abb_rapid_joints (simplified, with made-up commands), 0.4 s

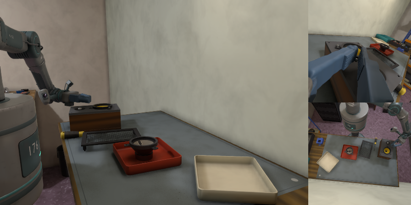R joints -88 87 49 -64 109 -40, 262 562 930, 83 -56 -5, -56 -83 3, 6. Torso joints 280. Base. Camera 365 -644 1140, 18 96 -19, 98 -19 -2
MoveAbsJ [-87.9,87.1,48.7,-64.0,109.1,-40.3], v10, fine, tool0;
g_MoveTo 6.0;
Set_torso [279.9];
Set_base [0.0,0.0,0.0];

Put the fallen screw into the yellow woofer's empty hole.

MoveAbsJ [-87.8,82.7,53.1,-64.0,109.0,-40.2], v80, fine, tool0;
g_MoveTo 4.4;
Set_base [0.0,0.2,0.0];
